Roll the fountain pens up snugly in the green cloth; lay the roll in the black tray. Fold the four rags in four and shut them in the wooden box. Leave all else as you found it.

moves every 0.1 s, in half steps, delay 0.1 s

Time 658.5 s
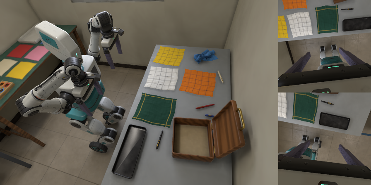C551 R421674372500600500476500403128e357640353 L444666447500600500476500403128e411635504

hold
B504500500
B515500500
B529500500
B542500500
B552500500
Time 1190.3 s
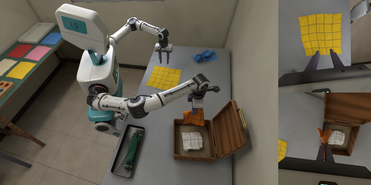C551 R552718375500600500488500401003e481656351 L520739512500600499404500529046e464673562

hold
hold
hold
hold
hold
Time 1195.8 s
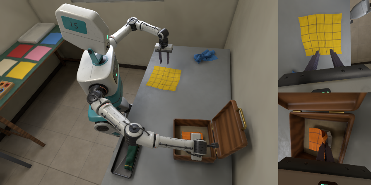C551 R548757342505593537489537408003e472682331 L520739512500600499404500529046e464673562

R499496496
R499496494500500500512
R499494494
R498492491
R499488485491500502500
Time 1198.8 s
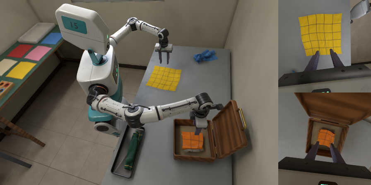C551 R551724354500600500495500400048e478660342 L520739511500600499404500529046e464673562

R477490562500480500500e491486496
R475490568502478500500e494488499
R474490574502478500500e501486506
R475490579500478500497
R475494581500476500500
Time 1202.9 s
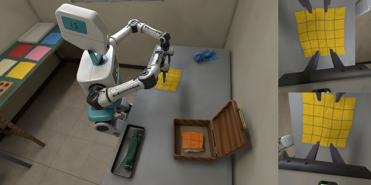C551 R510752473500600500593500462045e491667402 L523750514500600500405500530046e465677561

R501536504500504498500 L512548509500504498500
R502528502 L511538506
R500526502 L505530505
R500526502 L502528502
R500524500 L500524500500500500500
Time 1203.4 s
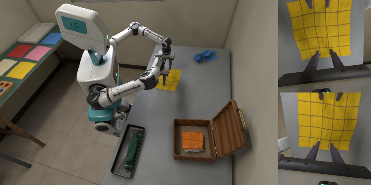C551 R510761474500600500592500460045e492672404 L526761516500600500405500532046e466682561

R500524500 L500522498
R500518500 L500518500e500500500
R500514500 L500514500
R500510500 L500508498
R500506500 L500506500
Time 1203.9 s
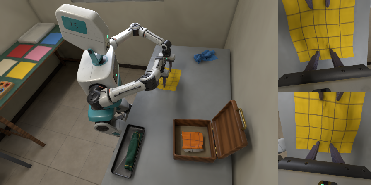C551 R510766474500600500592500460045e492675405 L526766516500600500405500532046e467684560

hold
hold
R500504500500500500495 L500504500500500500494
hold
hold
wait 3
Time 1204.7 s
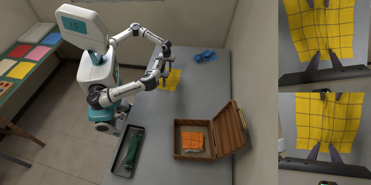C551 R510766474500600500592500460040e492675405 L526766516500600500405500532041e467684560

R500504500500500500495 L500504500500500500495
hold
R500504498500500500495 L500504500500500500495
hold
hold
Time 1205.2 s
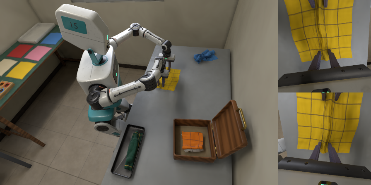C551 R510766474500600500592500460030e492675405 L526766516500600500405500532031e467684560

R500504498500500500495 L500504502498500502495
hold
L500504502500500500500
hold
hold
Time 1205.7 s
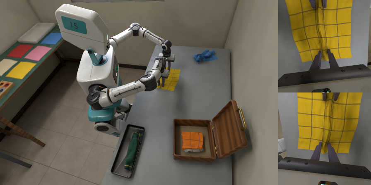C551 R510766474500600500592500460026e492675404 L526766516500600500405500532026e467684560

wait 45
R500504500500500500495 L500504502500500500495
hold
hold
hold
R500504498500500500497
R500504498500500500490
hold
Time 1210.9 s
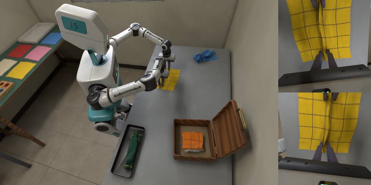C551 R510766474500600501592500460011e492675404 L526766516500600499405501532021e467684560

R500504500498500502509
hold
R500504500500500500500
hold
hold
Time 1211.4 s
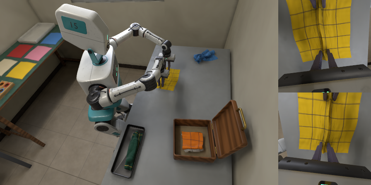C551 R510766474500600500592500460020e492675405 L526766516500600499405501532021e467684560

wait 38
R500504498500500500495 L500504500500500500494
hold
hold
hold
hold
hold
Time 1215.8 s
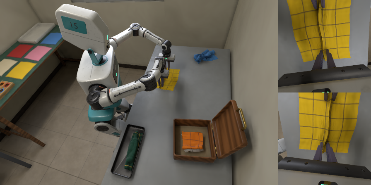C551 R510766474500600500592500460015e492675404 L526766516501600500405501532015e467684560

R500504500500500500495 L500504502500500500495
hold
hold
R500504498500500500497 L500504502500500502497
hold
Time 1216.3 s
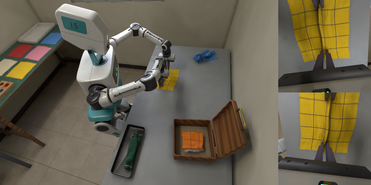C551 R510766474500600500592500460005e492675404 L526766516501600499405501532004e467684560

hold
hold
R500506500500500500495 L500504502502500500495
hold
hold
hold
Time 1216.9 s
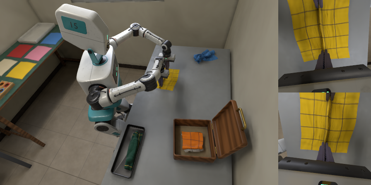C551 R510766474500600501591500460002e492675404 L526766516500600500405500532002e467684560

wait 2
R500500498500494500500e500492502 L498500502500504500500
R500496500500490500500 L498496502500508500500
R498492500500492500500 L498490502
R498486500 L498486500
R500482500 L498484500
